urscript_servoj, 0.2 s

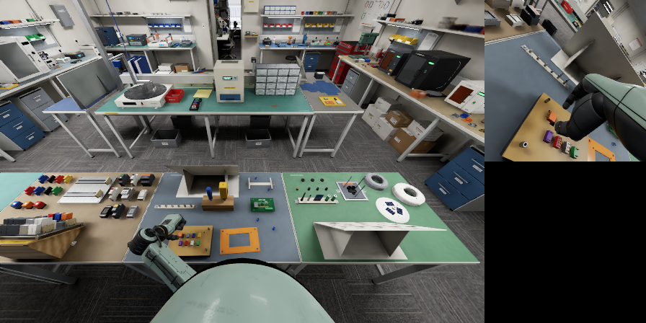R joints -56 7 100 -36 -91 49, 442 328 97, 1 -16 -99, 100 -3 1, 19, tips 19 29 149, 20 83 150, 8 53 90, -14 48 80. Torso joints 750. Base. Head 0 45. Camera 111 0 933, 71 0 -71, 0 -100 0
servoj([-0.9764, 0.1174, 1.7405, -0.6247, -1.5835, 0.8506])
rq_move(212)
set_thumb([0.019, 0.029, 0.149])
set_index([0.020, 0.083, 0.150])
set_middle([0.008, 0.053, 0.090])
set_ring([-0.014, 0.048, 0.080])
set_torso([0.750])
set_base([0.000, 0.000, 0.0000])
set_head([0.0014, 0.7854])

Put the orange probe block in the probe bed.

servoj([-1.0235, 0.2056, 1.6141, -0.7095, -1.6708, 0.8149])
rq_move(213)
set_thumb([0.019, 0.030, 0.148])
set_index([0.019, 0.082, 0.150])
set_middle([0.007, 0.053, 0.090])
set_ring([-0.014, 0.048, 0.079])
set_base([0.000, 0.000, 0.0001])
set_head([0.0010, 0.7871])
